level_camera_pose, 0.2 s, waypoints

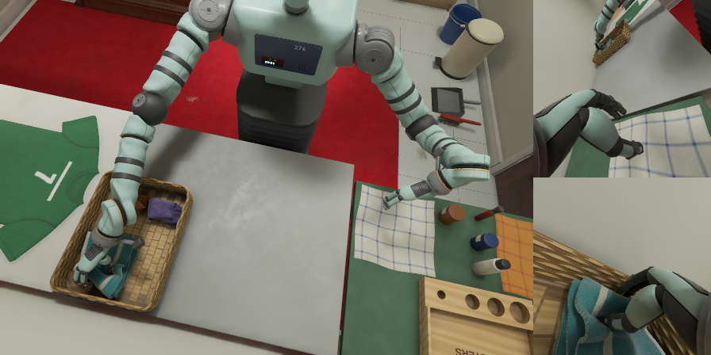R -398 839 85, -11 92 -38, -66 -35 -66, 35, tips 13 15 104, 18 63 106, 4 64 106. L 421 755 288, 0 100 -1, 95 0 31, 50, tips 12 -8 105, 18 -70 105, 4 -71 105. Base. Camera 883, 6 91 42, 100 -6 0
R400710271489592462434465434035t500500500i500500500m500500500 L605689322500600499595500531050t500500500i500500500m500500500 B500500500

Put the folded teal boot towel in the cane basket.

R400709271489592462434465434044t504494499i500502499m500502499
